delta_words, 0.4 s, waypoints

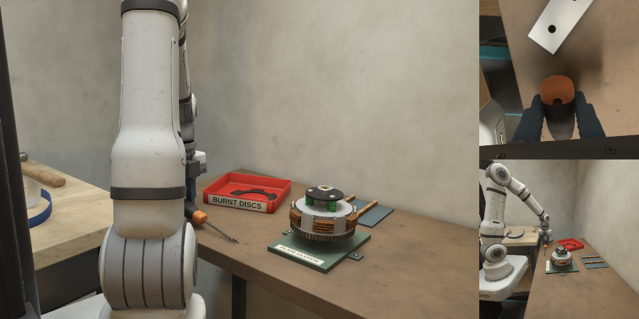R -122 349 865, 3 100 -3, 67 1 74, 32. Camera 384, 0 26 96, 100 -2 0

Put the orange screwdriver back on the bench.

R left 2 down 20 away 2 tipaway 2 tipleft 2 open 16
